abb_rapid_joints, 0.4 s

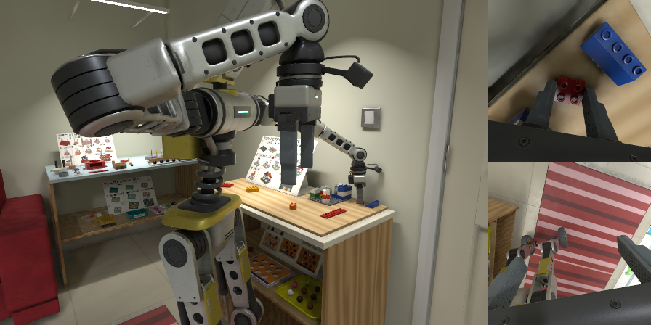R joints 104 75 -80 117 -76 109 -136, 349 -331 350, 0 0 -100, 0 -100 0, 110. L joints 72 66 -110 50 111 -53 -14, 423 589 28, 9 1 -100, 11 -99 0, 33. Torso joints 480. Base. Camera 448 -770 442, -39 90 -18, 92 40 -2
T_ROB_R: MoveAbsJ [103.5,75.3,-79.6,116.6,-75.9,109.2,-136.0], vmax, fine, tool0;
T_ROB_R: g_MoveTo 110.0;
T_ROB_L: MoveAbsJ [72.1,65.9,-110.2,50.4,111.1,-52.8,-14.4], vmax, fine, tool0;
T_ROB_L: g_MoveTo 32.8;
Set_torso [480.3];
Set_base [0.0,0.0,0.0];

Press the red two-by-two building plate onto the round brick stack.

T_ROB_L: MoveAbsJ [72.5,66.4,-110.2,51.1,110.6,-53.0,-14.3], vmax, fine, tool0;
T_ROB_L: g_MoveTo 0.0;
Set_base [-0.1,0.0,0.0];
